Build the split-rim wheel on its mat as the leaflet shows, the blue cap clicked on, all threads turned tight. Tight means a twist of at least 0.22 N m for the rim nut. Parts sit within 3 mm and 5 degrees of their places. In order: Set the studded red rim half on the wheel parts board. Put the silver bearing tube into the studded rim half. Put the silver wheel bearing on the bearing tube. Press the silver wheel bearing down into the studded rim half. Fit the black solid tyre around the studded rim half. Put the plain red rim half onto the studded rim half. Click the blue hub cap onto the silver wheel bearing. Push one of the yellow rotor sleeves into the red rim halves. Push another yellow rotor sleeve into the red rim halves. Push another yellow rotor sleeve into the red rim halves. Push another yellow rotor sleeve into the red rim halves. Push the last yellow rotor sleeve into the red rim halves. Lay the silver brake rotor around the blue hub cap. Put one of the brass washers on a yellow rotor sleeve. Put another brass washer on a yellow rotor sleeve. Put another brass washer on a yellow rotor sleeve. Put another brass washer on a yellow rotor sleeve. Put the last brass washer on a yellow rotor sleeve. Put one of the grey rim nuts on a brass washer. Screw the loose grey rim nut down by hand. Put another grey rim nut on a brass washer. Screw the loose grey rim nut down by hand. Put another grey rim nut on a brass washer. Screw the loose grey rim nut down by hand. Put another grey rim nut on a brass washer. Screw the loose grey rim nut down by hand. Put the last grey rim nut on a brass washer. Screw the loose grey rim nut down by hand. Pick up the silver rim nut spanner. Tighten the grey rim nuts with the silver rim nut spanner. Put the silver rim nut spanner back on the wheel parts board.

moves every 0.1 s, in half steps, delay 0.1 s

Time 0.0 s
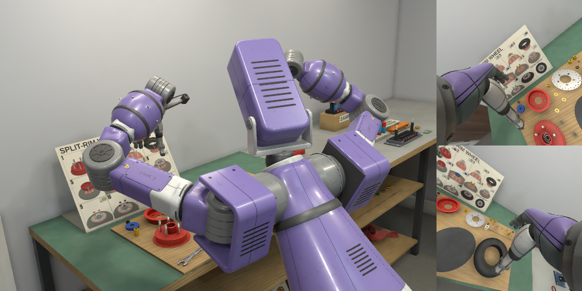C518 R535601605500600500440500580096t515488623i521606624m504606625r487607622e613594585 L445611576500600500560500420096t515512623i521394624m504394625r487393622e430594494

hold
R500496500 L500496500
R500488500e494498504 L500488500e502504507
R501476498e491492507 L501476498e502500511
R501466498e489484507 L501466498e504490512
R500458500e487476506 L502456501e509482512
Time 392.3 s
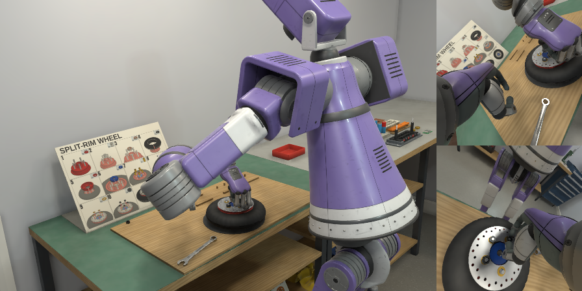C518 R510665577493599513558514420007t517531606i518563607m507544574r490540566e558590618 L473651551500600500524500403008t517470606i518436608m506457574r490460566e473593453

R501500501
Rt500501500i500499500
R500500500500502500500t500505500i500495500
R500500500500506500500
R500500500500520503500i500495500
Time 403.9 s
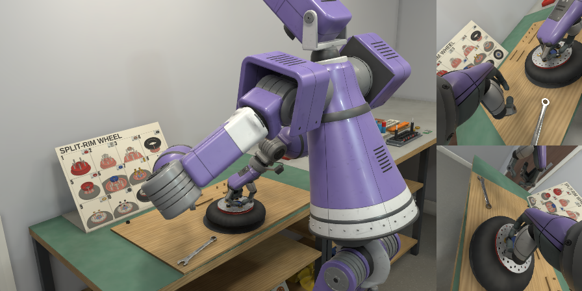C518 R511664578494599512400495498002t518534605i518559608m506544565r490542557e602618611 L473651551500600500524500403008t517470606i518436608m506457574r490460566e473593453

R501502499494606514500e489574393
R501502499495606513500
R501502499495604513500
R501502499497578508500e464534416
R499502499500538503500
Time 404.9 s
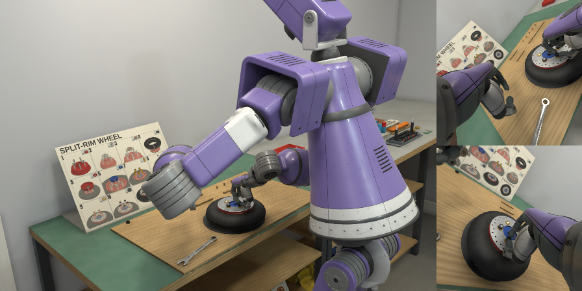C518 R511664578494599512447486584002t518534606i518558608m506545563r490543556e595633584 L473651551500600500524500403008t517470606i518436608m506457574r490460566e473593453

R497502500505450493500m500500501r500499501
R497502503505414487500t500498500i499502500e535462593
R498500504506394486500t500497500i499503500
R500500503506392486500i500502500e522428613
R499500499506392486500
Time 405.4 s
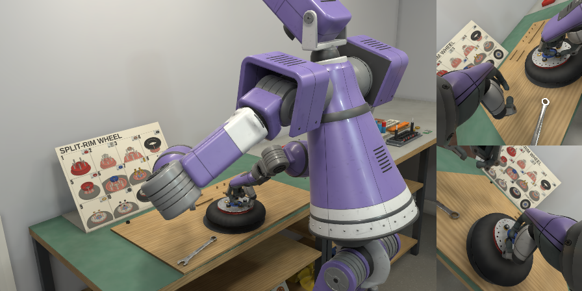C518 R511665578494599513407489536006t518531606i518561608m506545564r490542557e602623605 L473651551500600500524500403008t517470606i518436608m506457574r490460566e473593453

R497500500506390486500t500501500i500502500m500499504r500499503
R499502499505390485500i500501500m500499507r500499505
R499500499505390485500t500501501m500499507r500498506
R499498501505396485500m500500506r500499506
R497498503505398487500
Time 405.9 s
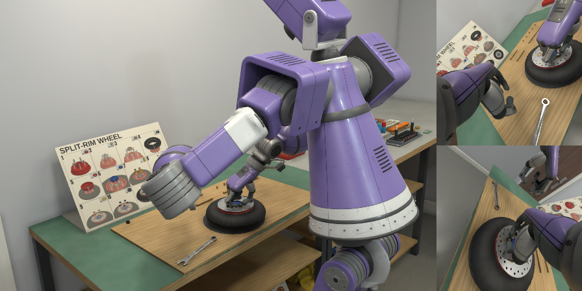C518 R510665578494599514418503442006t518532606i518562608m506543571r490540562e592600626 L473651551500600500524500403008t517470606i518436608m506457574r490460566e473593453

R497498500505398487500m500500503r500500503
R497498497506396486500
R499498496505394485500
R500500497505394485500
R502500496506390483500
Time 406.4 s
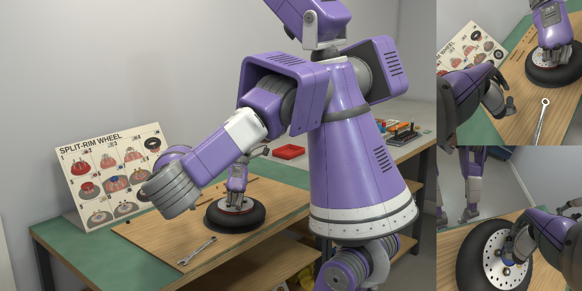C518 R510665578493599513498513401006t518532607i518562608m506543574r490540566e570590625 L473651551500600500524500403008t517470606i518436608m506457574r490460566e473593453

R502500496508390485500
R500498497506420489500e429486462
R499498499503464494500
hold
hold
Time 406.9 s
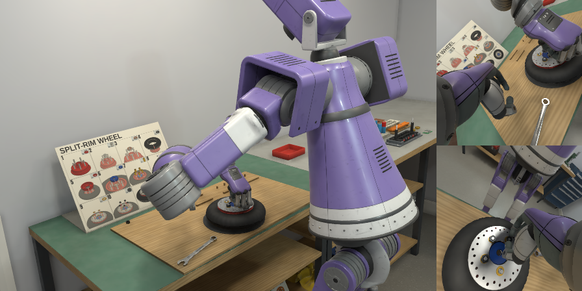C518 R510665577493599513560515421006t518532607i518562608m506543574r490540566e556588618 L473651551500600500524500403008t517470606i518436608m506457574r490460566e473593453

R500500500500504500500t500501500i500498500
R500500500499510501500t500505500i500495500
R500500500497524503500i500495500
R501500501497542506500i501495500
R500502503497568508500t500498499i500498499
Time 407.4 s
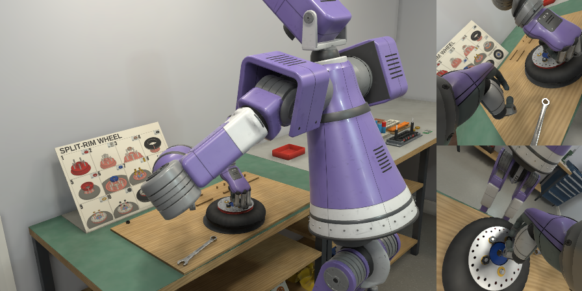C518 R510665577494599513549514414001t517535607i518559609m507543574r490540566e560589620 L473651551500600500524500403008t517470606i518436608m506457574r490460566e473593453

R498502504495590513500t501501498i501495497m500500499r500500499e575506540
R498502504494600514500t501505496i501492495m500500497r500500497
R500500506494602514500t501508496i502490494
R501500504492602512500m500500497r500500497
R503500503491598514500t500508497i502489494m500500497r500500497e585538503
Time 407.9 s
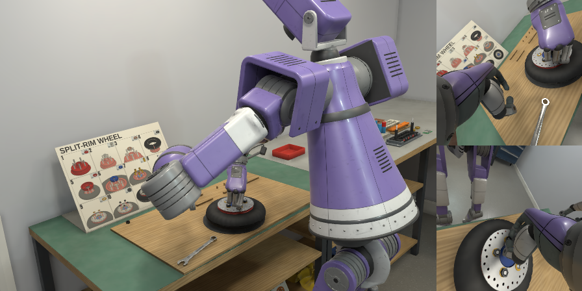C518 R510665578494599514468511406001t518535605i518559608m507543572r490540563e580591629 L473651551500600500524500403008t517470606i518436608m506457574r490460566e473593453

R501500501492598515500m500500497e588566484
R501500501494600514500m500500497r500500497
R501502501494602514500m500500497r500500497
R501502501494602514500
R503502500494604514500m500500497r500501498
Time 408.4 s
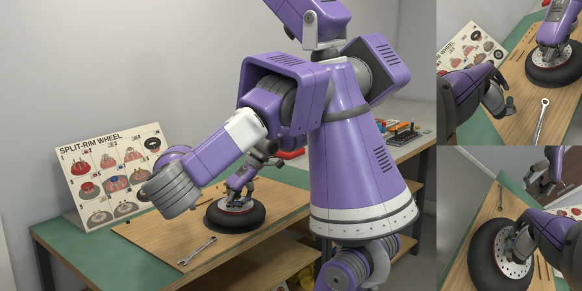C518 R510664578495599513406499467001t518535606i518558609m507543567r490540559e599611619 L473651551500600500524500403008t517470606i518436608m506457574r490460566e473593453

R503502500494604514500
R500502500495602515500
R500502500495602515500m500501498r500501499e484568395
R501502499495604513500
R501502499495602513500e458548392
